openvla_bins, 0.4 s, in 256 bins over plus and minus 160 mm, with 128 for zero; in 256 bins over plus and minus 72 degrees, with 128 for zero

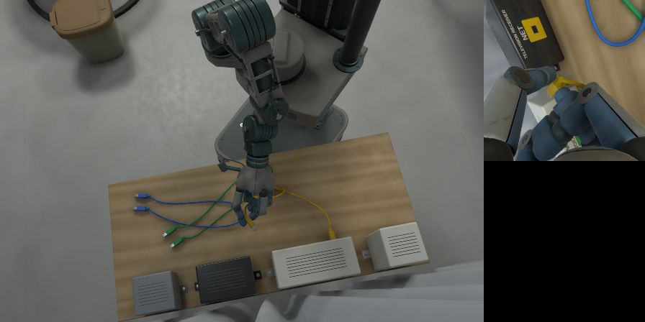R 30 156 1128, -6 93 37, 90 -11 43, 5, tips 0 -27 163, -24 0 96, 0 -2 148, 13 0 126. Base. Camera 1211, -5 -32 -95

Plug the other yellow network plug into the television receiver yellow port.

113 129 136 131 158 123 0 128 128 128 128 128 128 128 128 128 128 128 128 128 128 128
